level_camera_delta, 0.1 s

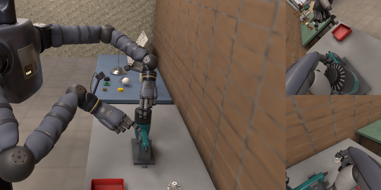R -30 515 934, 48 71 52, 73 0 -68, 72, tips 15 -12 123, 15 106 124, 6 44 74, -10 40 66, -22 39 60. L 33 555 1130, 0 100 1, 4 -1 100, 70, tips 15 -4 124, 24 -89 125, 6 -89 125, -10 -41 56, -22 -41 51. Camera 735, 2 39 92, 100 -5 0

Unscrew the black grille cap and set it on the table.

R500500500500500500499t500500500i500500500m500500500r500500500l500501501 L499500500500461499485t504475497i498513499m500511498r499499500l500500500
